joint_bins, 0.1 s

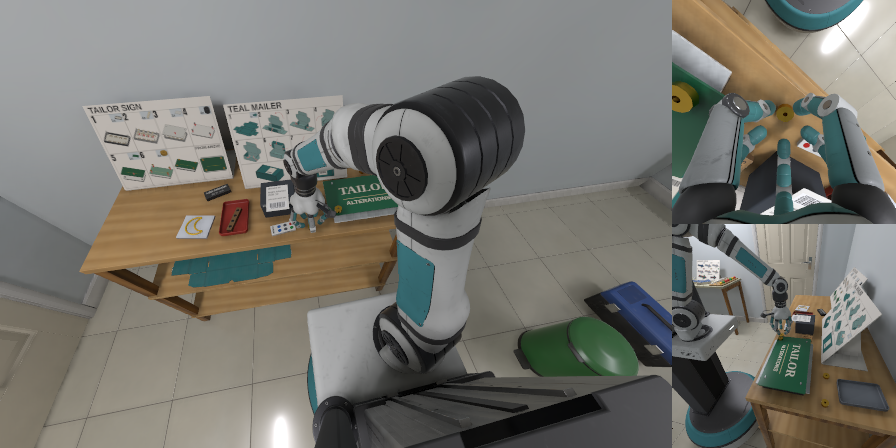R joints -22 12 120 0 48 -51, 466 168 845, 0 0 -100, 28 96 0, 45, tips 0 -30 147, 30 -10 147, 18 24 146, -18 25 146, -29 -10 146. Torso joints 533. Base. Head -11 55. Camera 12 173 1468, 56 -11 -82, -20 -98 0

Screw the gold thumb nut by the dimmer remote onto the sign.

128 129 130 130 124 126 66 128 131 127 126 129 129 126 126 128 130 126 128 129 129 128 128 128 128 128 128 128
